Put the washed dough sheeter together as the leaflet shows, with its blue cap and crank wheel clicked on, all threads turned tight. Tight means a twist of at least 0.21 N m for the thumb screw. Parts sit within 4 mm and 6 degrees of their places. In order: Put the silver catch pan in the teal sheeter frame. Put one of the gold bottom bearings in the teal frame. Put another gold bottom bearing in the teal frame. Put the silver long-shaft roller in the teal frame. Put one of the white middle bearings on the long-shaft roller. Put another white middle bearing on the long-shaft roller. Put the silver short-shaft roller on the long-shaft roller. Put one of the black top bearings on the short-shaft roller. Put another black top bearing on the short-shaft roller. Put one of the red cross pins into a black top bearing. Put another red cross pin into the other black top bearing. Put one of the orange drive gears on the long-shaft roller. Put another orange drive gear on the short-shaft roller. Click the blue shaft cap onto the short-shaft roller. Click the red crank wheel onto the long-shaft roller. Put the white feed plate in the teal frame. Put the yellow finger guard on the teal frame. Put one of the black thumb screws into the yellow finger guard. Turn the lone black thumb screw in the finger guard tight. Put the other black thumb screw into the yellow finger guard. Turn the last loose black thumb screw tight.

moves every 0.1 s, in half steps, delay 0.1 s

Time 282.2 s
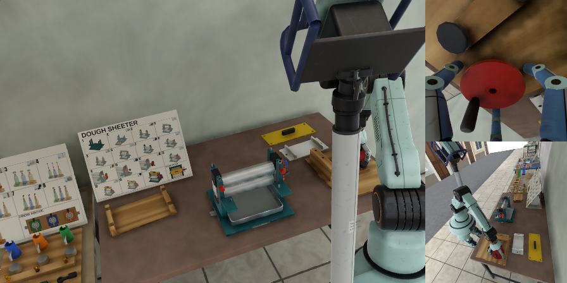C535 R630736549504599512430494571118t500431647i553531647m438536647e614612481

Rt500503500i496498500m505497500
Ri496497500m505497500
Rt500503500i496497500m505497500
Rt500504500i496497500m505497500
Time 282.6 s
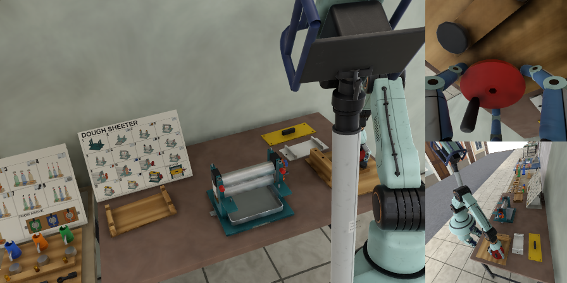C535 R630736549504599512430494571107t500437647i548528647m444532646e614612481

Rt500504500i496498500m505497500
Rt500504500i496498500m500500501
Rt500499500i496498500m499500500
Rt500513500i484491497m519489499
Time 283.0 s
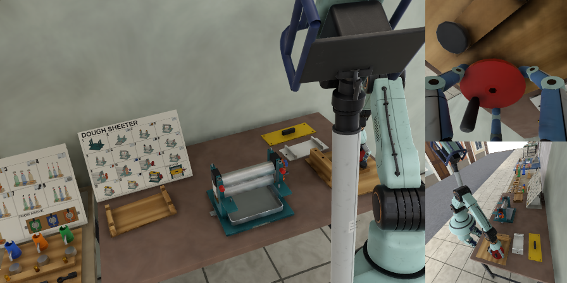C535 R630736549504599512430494571098t500440646i544525647m447531647e614612481

Rt500528497i468481490m538478493
Rt500540492i459475482m550472484
Rt500539492i469481487m545469484
Ri473484490m544466483
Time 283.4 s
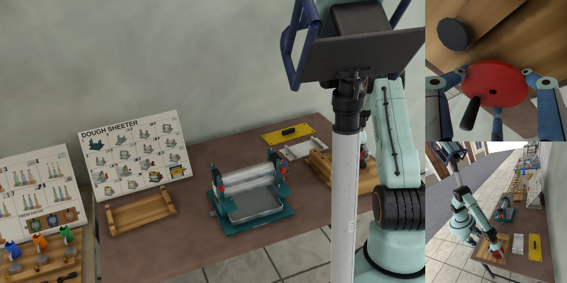C535 R630736549505599512430495571083t500444646i531518643m453532647e614612481

Rt500537493i474485491m543465483
Rm543464483
hold
Rm541464484
hold
R500494500m541463484
Ri475485492m540463484
hold
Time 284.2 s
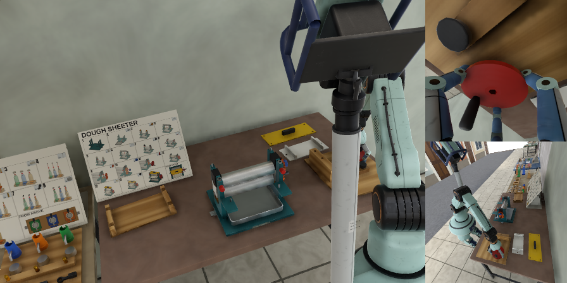C535 R630736549505599512430495571084t500443646i530519643m452530647e614612481

R499494498i477485493m540463484
hold
Rt500489500i516509501m495502501
Rt500481498i520511502m486508499
Rt500478496i520512501m483511497
Rt500483497i520512498m485510497
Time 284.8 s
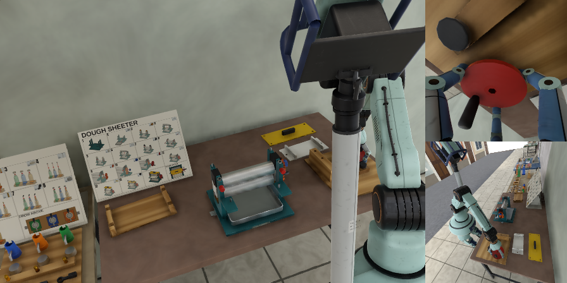C535 R630735549505599512430494571100t500435646i541525646m447532647e614612481

R500502500t500495500i509505498m495503499
Rt500504502i501500499m501498501
Rt500508503i497497501
Rt500507502m502497502
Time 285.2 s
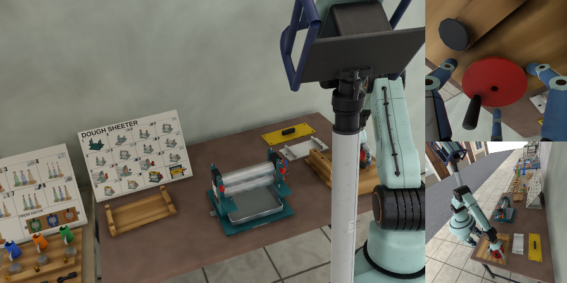C535 R630735549504599512430494571131t500422645i556534645m435540645e614612481

Rm501498501
Ri499499501
Rt500501500
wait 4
R500502500
hold
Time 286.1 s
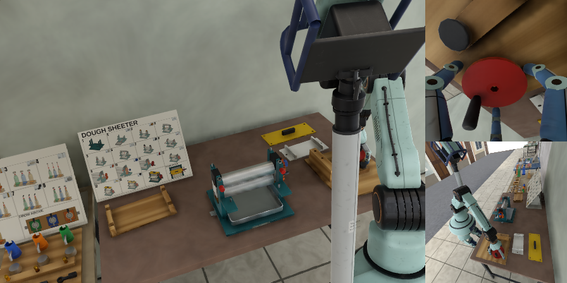C535 R630735549504599512430494571121t500429646i553531646m437537647e614612481

R500502500
hold
hold
R499476498
R498452494
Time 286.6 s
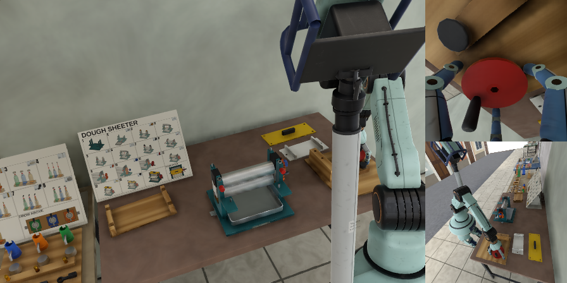C535 R630736549504599512430494571121t500429646i553531646m437537647e614612481

R499442491
R498444494
R498450494
R498456494
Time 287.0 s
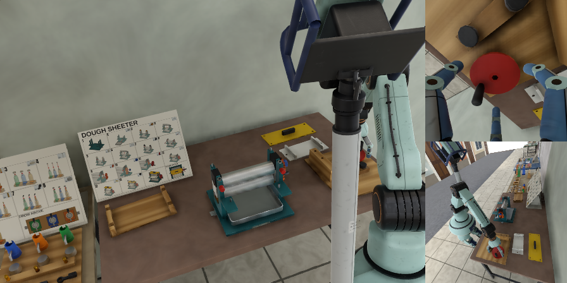C535 R630724547504599512430494571121t500429646i553531646m437537647e613605475

R498470497
R499482498
hold
hold
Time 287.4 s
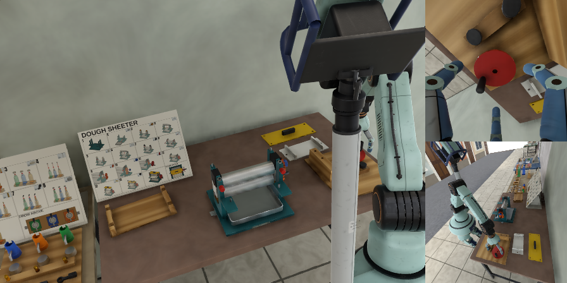C535 R629717546504599512430494571121t500429646i553531646m437537647e612602472

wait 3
Rt500501500i508504500m502499500
hold
Rm502499500
hold
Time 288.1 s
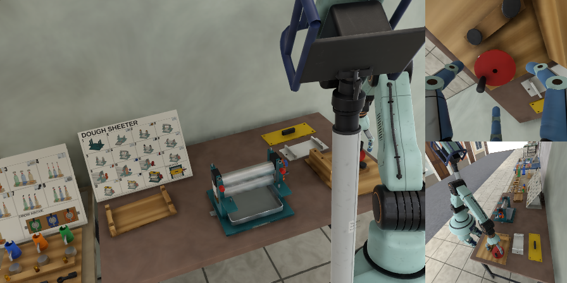C535 R629717546504599512430494571124t500430646i559534647m438536647e612602471

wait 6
Rt500499500i493496500m498501500
hold
Ri494497500
hold
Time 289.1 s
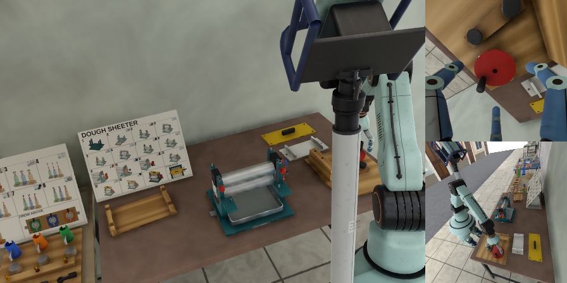C535 R629717546504599512430494571122t500429646i556532647m438536647e612602471

hold
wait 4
R497516500500502500500
R494534502
R495540503500502500500
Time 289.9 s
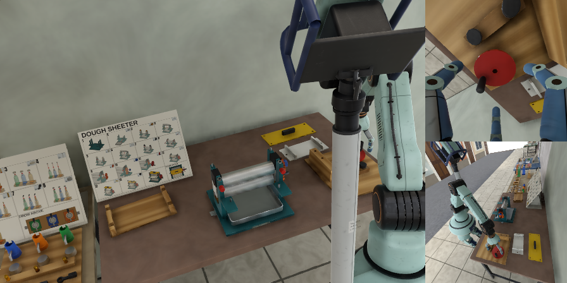C535 R629717546504599512430494572121t500429646i554531646m437536647e612602472

R500538503
R502538503
R502536503
R501534504
